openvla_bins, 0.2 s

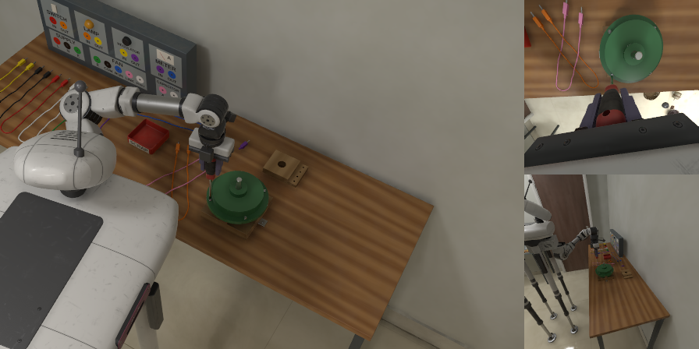R -140 -18 1726, -8 62 78, 94 30 -14, 32. Base. Camera 1569, 8 -62 -78

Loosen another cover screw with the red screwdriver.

128 128 128 121 184 199 0 128 128 128
